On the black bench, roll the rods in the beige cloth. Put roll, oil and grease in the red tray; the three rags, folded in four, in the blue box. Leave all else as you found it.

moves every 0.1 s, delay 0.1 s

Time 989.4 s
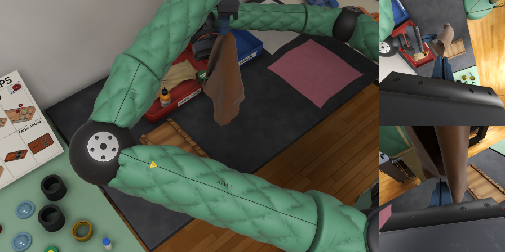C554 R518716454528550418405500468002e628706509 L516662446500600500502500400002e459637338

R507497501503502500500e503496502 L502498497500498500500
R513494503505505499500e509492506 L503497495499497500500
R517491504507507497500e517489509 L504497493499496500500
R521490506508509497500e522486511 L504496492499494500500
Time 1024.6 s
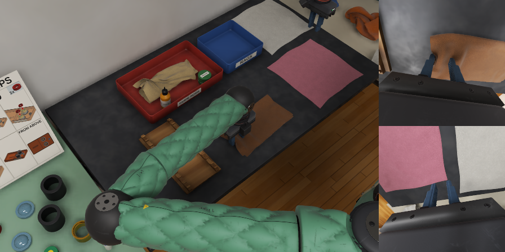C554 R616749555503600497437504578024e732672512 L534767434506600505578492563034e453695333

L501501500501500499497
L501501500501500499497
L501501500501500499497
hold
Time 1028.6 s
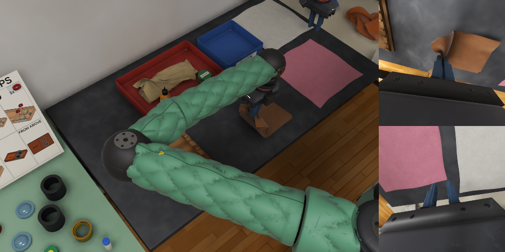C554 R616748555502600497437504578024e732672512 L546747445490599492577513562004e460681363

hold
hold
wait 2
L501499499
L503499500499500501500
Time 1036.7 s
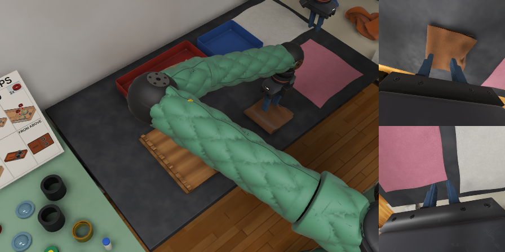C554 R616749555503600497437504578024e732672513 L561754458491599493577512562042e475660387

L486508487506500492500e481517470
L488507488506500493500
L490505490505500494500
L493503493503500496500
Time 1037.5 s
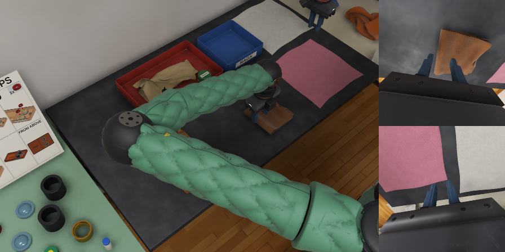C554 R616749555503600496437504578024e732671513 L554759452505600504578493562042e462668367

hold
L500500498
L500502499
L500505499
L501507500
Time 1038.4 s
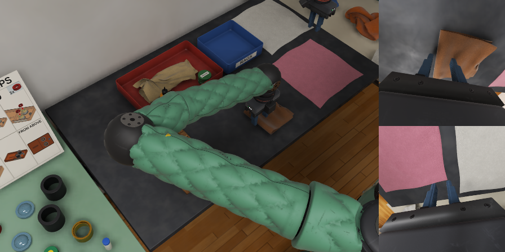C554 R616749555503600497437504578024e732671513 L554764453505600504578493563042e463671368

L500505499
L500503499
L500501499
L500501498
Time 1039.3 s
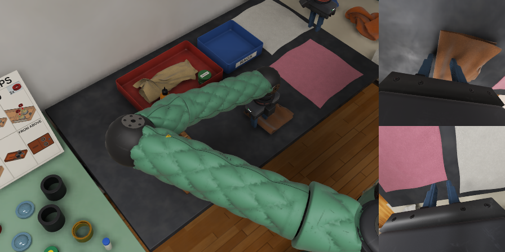C554 R616749555503600497437504578024e732671513 L554767453505600504578493563042e463674368

L503499501501500499500e503500506
Re492503503 L503499501e502501505
L502499501501500500493
L502500500
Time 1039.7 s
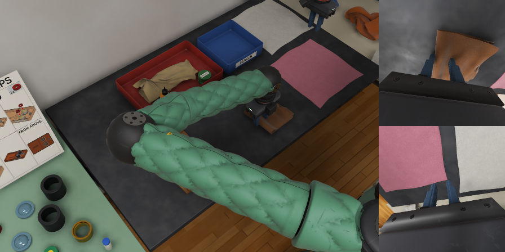C554 R616749555503600496437504578024e732672513 L556767454506600505578492563028e464673370

L503499501501500499493
L503499501
L503499501501500499493
L503499501
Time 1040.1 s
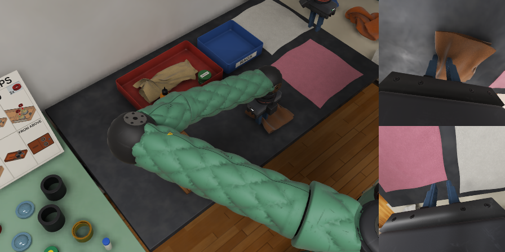C554 R616749555503600497437504578024e732672513 L557767455507600506578490562015e464674370

L502500501500500499494
L502500501
L502500500501500500497
L501500499
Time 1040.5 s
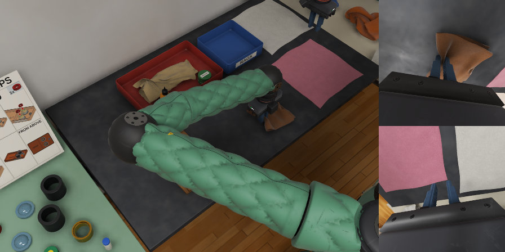C554 R616749555503600497437504578024e732672513 L558767456508599506577490562005e464674371

L500500498500500500497
hold
hold
L500498499
L501496500
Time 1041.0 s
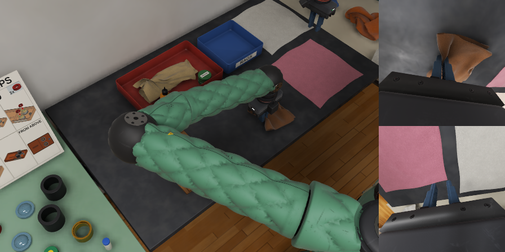C554 R616749555503600497437504578024e732672513 L558766456508599507577489562004e464674371

L502492500
L503488501501500499500
L504485502
L505483502501500499500
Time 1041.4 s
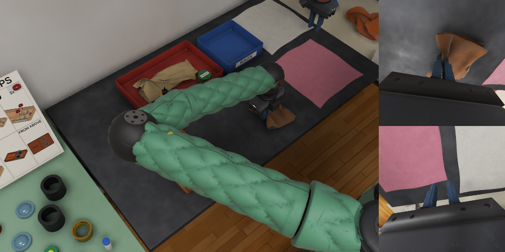C554 R616749555503600497437504578024e732672513 L559762457509599507577488562004e464673371

L505482503
L504483503e504492507
L504483503
L504483504
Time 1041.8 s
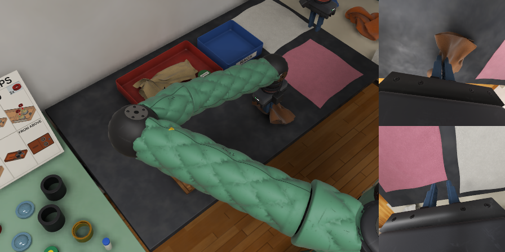C554 R616749555503600497437504578024e732672512 L561756458509599508577488562004e465669372

L504483504
L504483504500500501500
L504483504499500501500
L504483505499500501500
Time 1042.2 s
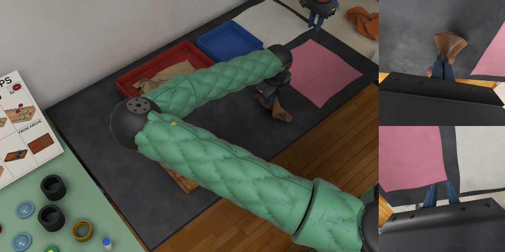C554 R616749555503600497437504578024e732672513 L563749461509599508577488562004e466666374

L504484505499500501500
L503483505499500501500e507492511
L503483504499500501500e507490510
L504484504499500501500
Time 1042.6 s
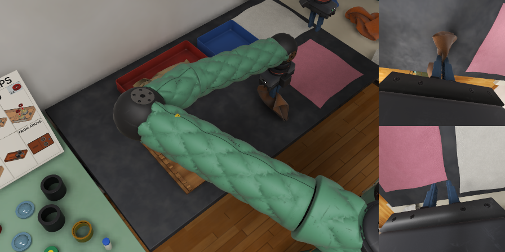C554 R616749555503600497437504578024e732671513 L564742464507600506577491563004e468661377

L504486504
L503487503500500501500
L501491501500500501500
L501494500
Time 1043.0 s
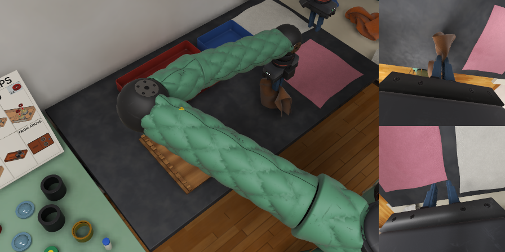C554 R616749555503600497437504578024e732672513 L566736466506600505578493563004e471656380

L501496499
hold
hold
hold
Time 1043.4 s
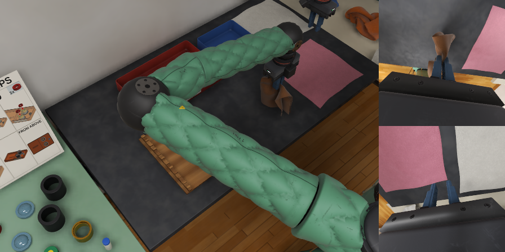C554 R616749555503600497437504578024e732672513 L566736466506600505578493563004e471656380

hold
hold
hold
hold
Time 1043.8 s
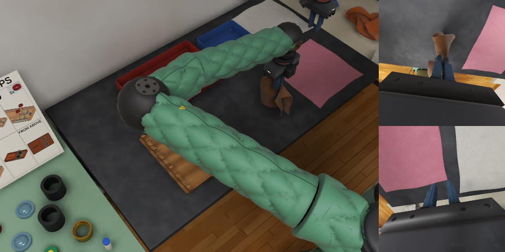C554 R616749555503600497437504578024e732672513 L566736466506600505578493563004e471656380

hold
hold
hold
hold
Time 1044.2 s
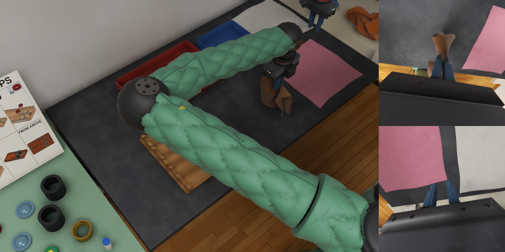C554 R616749555503600497437504578024e732672513 L566736466506600505578493563004e471656380

hold
L499499500500502501500
L499498503500504501500
L500498506500508501500
L500498508500511501500
L500497511500514501500
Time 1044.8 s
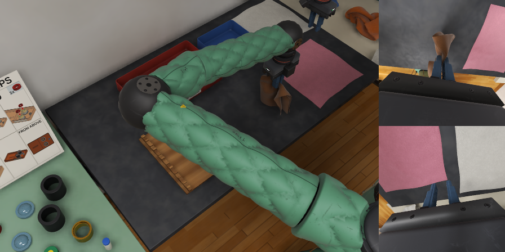C554 R616749555503600497437504578024e732672513 L566736468505600504582494557004e472656382

L500497513499516501500
L500498514499516502500e509502515
L500498514500516502500e510500515
L499497514500517502500
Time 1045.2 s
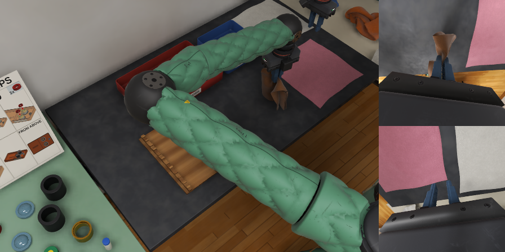C554 R616749555503600497437504578024e732672513 L566735474504600502593496537004e474656386

L499497513500517501500
L500497513500516501500
L500497513500517502500
L499497513500517502500
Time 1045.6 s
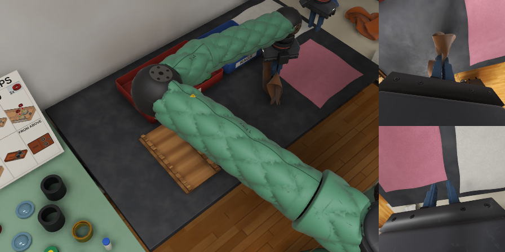C554 R616749555503600497437504578024e732672513 L566735480502600501599498513004e478657391

L499498513500516501500
L498498514500516501500e509505513
L497498514501516501500e509503512
L497499514501517501500
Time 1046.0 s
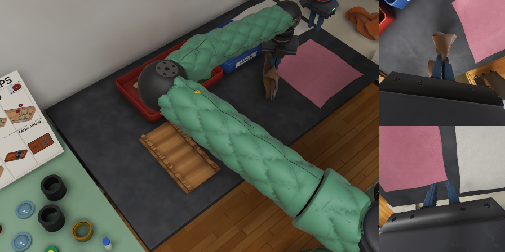C554 R616749555503600497437504578024e732672513 L565734487500600500599500487004e481657395

L496500514500517500500
L496499514500516500500
L496499514501516500500
L496499515501517500500
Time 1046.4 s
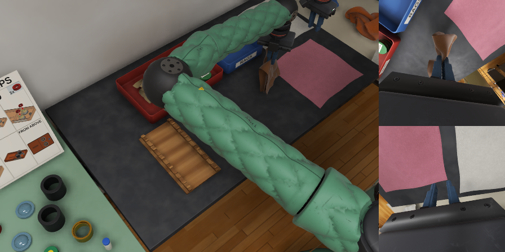C554 R616749555503600497437504578024e732672513 L564735494500600500593500463004e483659398

L496500514500517500500
L497500514500516500500e511507514
L497500514500516501500e510506512
L495499515501516501500e510507512
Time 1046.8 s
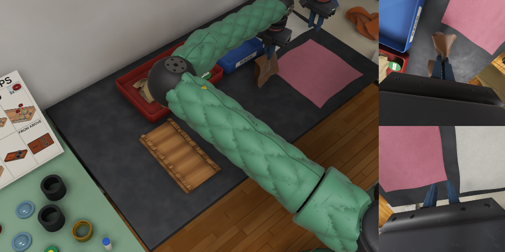C554 R616749555503600497437504578024e732671512 L562735501500600500580500440004e486661401

L494500516500515500500e510510512
L491500516500511499500e509510511
L488501516500507499500e510509512
L487500516500504500500
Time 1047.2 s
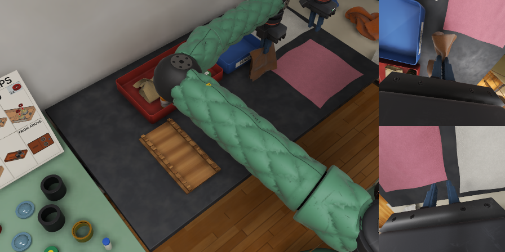C554 R616749555503600497437504578024e732671513 L559736509500600500566500425004e488663404

L487500516500502500500
L487500516499501499500
L486501515
L486501515
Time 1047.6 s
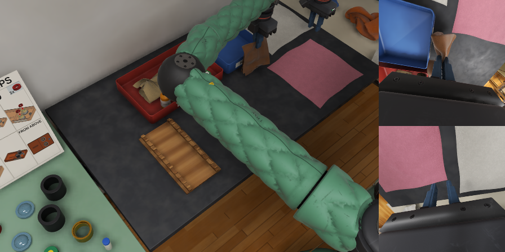C554 R616749555503600497437504578024e732671512 L554737517502600498562498422004e491665407

L486500515500500499500
L487501515499500499500e514509514
L487502515499500499500e516508516
L489503513499500499500
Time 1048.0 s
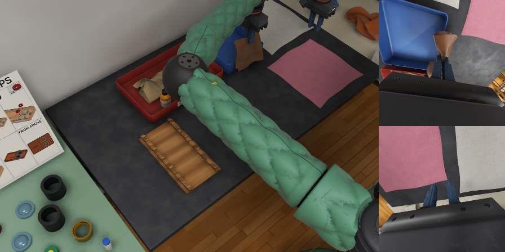C554 R616749555503600497437504578024e732671512 L547738524503600497562496422004e493667410

L489503511499500499500
L491503509498500499500
L491504509498500499500
L492505509498500498500
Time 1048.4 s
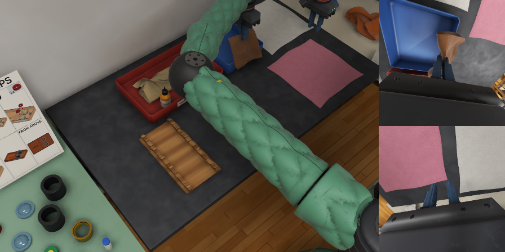C554 R616749555503600497437504578024e732672512 L543740530505600494562492422004e497669414

L492505508
L492507508499500499500
L492507507498500498500
L493508506498500498500
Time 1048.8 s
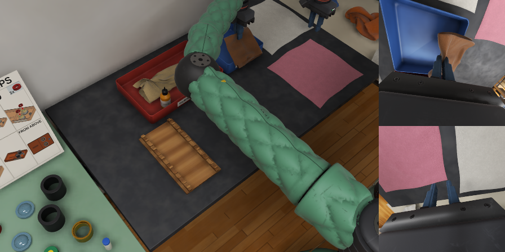C554 R616749555503600497437504578024e732672512 L539743534507599491562489423004e500673417

L494507506498500499500
L495507505498500499500
L495508505498500498500e522511516
L495509504
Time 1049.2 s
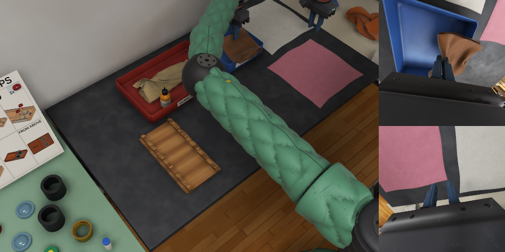C554 R616749555503600497437504578024e732672512 L536747538510599487562484423004e505677420

L495508504499500499500
L495508504498500499500
L495508505498500499500
L496509504499500499500
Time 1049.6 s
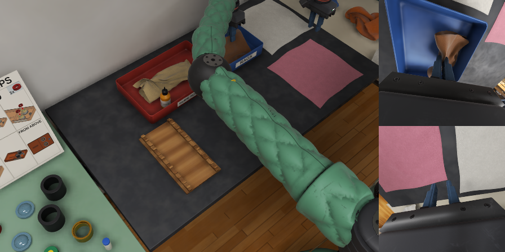C554 R616749555503600497437504578024e732671512 L534752541512598484562480424004e511681424

L496508503499500498500
L496507502
L496507502499500499500
L496507503498500499500
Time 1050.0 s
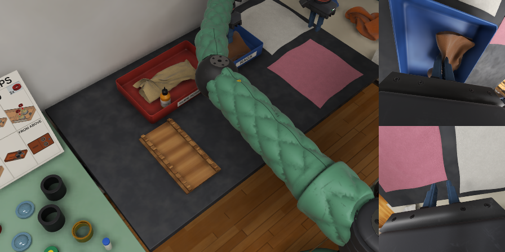C554 R616749555503600497437504578024e732671512 L532756543515597483561477424004e514684426

L497507503
L497508502499501500500
L496507501499500499500
L497506501499500499500
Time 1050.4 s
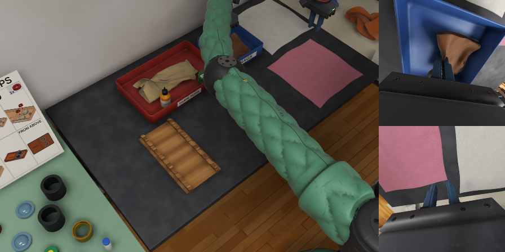C554 R616749555503600497437504578024e732671512 L531760545516597480561475425004e519687429

L497505500
L498503498
L500501497500500500500
hold
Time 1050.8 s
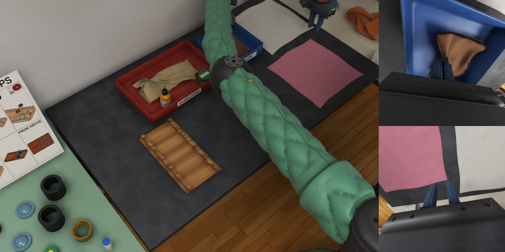C554 R616749555503600497437504578024e732671512 L529763547517596479560473425004e523689431

hold
hold
L499497498500500499520
L498495499
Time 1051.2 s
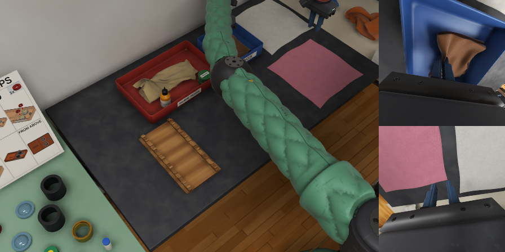C554 R616749555503600497437504578024e732671512 L529763547517596479560473425004e524690431

L498494500500500500500
L498494499
L498493498
L498493498
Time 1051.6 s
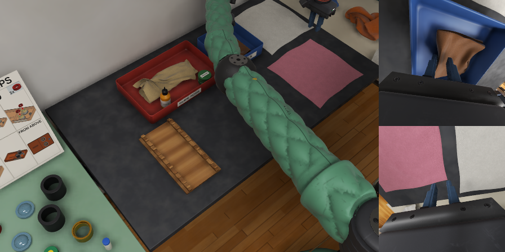C554 R616749555503600497437504578024e732671512 L528761548517596479560472425024e527689433

hold
L501497496
hold
hold
L500497496
